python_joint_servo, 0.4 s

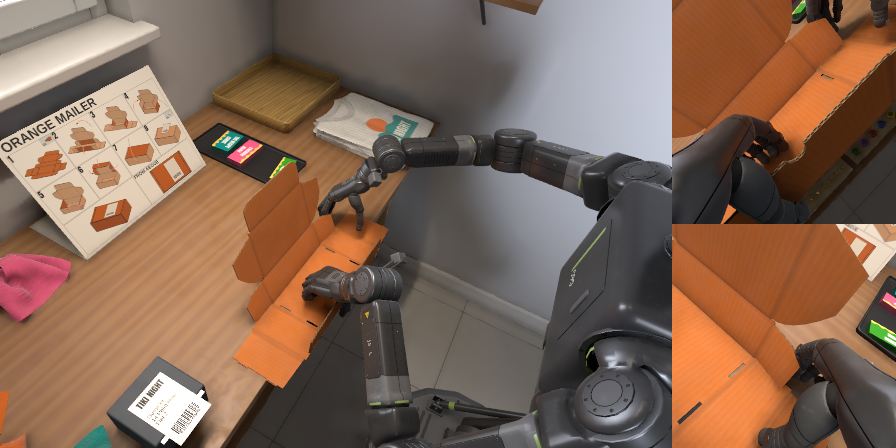R joints 59 41 -67 81 71 -55 24, 543 -176 35, -22 24 -95, 95 29 -15, 71, tips 15 4 125, 21 90 125, 4 90 125, -13 90 122, -27 91 109. L joints 32 18 -50 104 13 -78 39, 466 32 16, 4 -1 -100, -96 27 -4, 63, tips 15 -6 125, 21 -84 125, 4 -83 125, -12 -81 122, -27 -83 110. Torso joints 345. Base. Camera 271 552 856, 25 -64 -73, -88 -47 10
right.servo_j([1.021, 0.724, -1.172, 1.418, 1.246, -0.954, 0.421])
right.gripper.move(0.071)
right.move_thumb(0.015, 0.004, 0.125)
right.move_index(0.021, 0.090, 0.125)
right.move_middle(0.004, 0.090, 0.125)
right.move_ring(-0.013, 0.090, 0.122)
right.move_little(-0.027, 0.091, 0.109)
left.servo_j([0.561, 0.318, -0.873, 1.817, 0.220, -1.364, 0.677])
left.gripper.move(0.063)
left.move_thumb(0.015, -0.006, 0.125)
left.move_index(0.021, -0.084, 0.125)
left.move_middle(0.004, -0.083, 0.125)
left.move_ring(-0.012, -0.081, 0.122)
left.move_little(-0.027, -0.083, 0.110)
torso.move(0.345)
base.move(0.000, 0.000, 0.000)

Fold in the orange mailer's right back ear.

right.servo_j([0.926, 0.809, -1.140, 1.579, 1.343, -0.805, 0.215])
right.move_middle(0.004, 0.089, 0.126)
right.move_ring(-0.012, 0.091, 0.122)
left.servo_j([0.559, 0.312, -0.879, 1.786, 0.233, -1.366, 0.670])
left.gripper.move(0.065)
left.move_index(0.021, -0.086, 0.126)
left.move_middle(0.004, -0.085, 0.126)
